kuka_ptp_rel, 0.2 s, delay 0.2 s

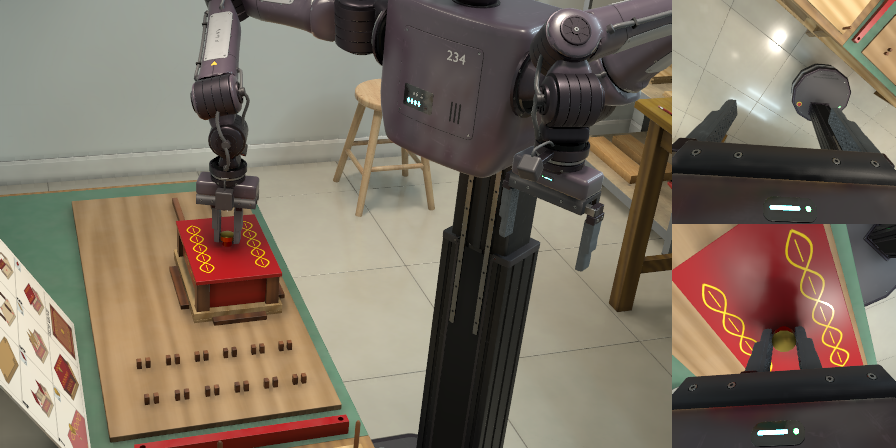R joints 83 82 -110 127 -69 -16 94, 308 -321 123, 0 0 -100, -61 79 0, 26. L joints 6 136 5 122 -71 44 129, 361 363 425, 0 0 -100, 0 -100 0, 110. Torso joints 843. Base. Camera 1466 938 1103, -67 -57 -48, -67 74 6

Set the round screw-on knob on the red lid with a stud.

R: PTP_REL {A1 5.60, A2 -0.24, A3 -5.62, A4 0.25, A5 0.40, A6 0.56, A7 24.39}
R: GRIP(20.0)
L: PTP_REL {A1 0.01, A2 0.10, A3 0.22, A4 -0.21, A5 -0.28, A6 0.26, A7 -0.19}
SET_torso({t1 -1.9})
